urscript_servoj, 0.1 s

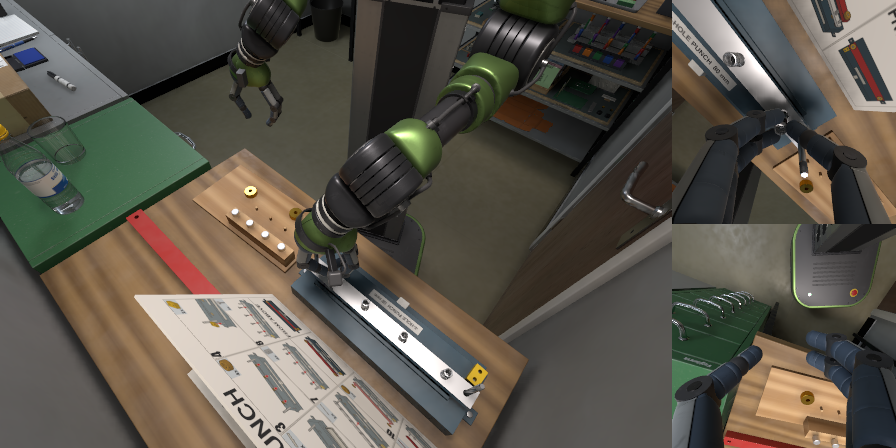R joints 2 -49 126 -41 -77 -85, 151 -294 104, 0 0 -100, -6 100 0, 44, tips 0 -31 145, 12 30 147, -12 30 147. L joints -22 5 89 27 -67 132, 487 11 99, -2 5 -100, 41 -91 -5, 3, tips 0 11 145, 12 -8 147, -12 -10 146. Torso joints 812. Base. Camera 733 97 604, -55 -17 -82, -33 95 2
servoj([0.0271, -0.8573, 2.2058, -0.7158, -1.3495, -1.4908]) # right
rq_move(166) # right
set_thumb([0.000, -0.031, 0.145]) # right
set_index([0.012, 0.030, 0.147]) # right
set_middle([-0.012, 0.030, 0.147]) # right
servoj([-0.3876, 0.0849, 1.5457, 0.4675, -1.1758, 2.2993]) # left
rq_move(249) # left
set_thumb([0.000, 0.011, 0.145]) # left
set_index([0.012, -0.008, 0.147]) # left
set_middle([-0.012, -0.010, 0.146]) # left
set_torso([0.812])
set_base([0.000, 0.000, 0.0000])

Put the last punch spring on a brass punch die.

rq_move(165) # right
set_thumb([0.000, -0.030, 0.145]) # right
set_index([0.012, 0.030, 0.146]) # right
set_middle([-0.012, 0.031, 0.147]) # right
servoj([-0.4168, 0.0480, 1.5696, 0.4202, -1.0960, 2.2899]) # left
rq_move(255) # left
set_thumb([0.000, 0.008, 0.144]) # left
set_index([0.012, -0.007, 0.146]) # left
set_middle([-0.012, -0.008, 0.145]) # left
set_base([0.000, 0.000, 0.0001])
